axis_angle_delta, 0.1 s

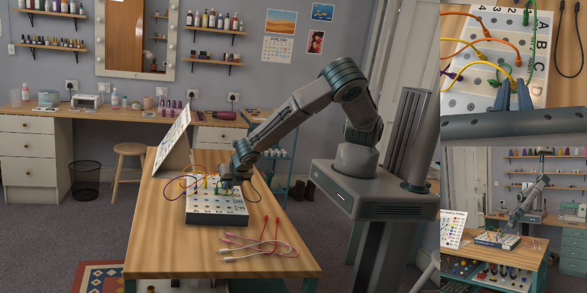R 509 -48 889, 10 -59 -80, -99 -16 0, 11. Base. Camera 774 1093 1393, -18 -94 -29, -98 16 9

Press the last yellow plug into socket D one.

position: 0.1 0.2 -0.2; rotation: -0.96 -0.11 0.24 2.1; gripper: 0.0
base: 0.0 0.0 0.0
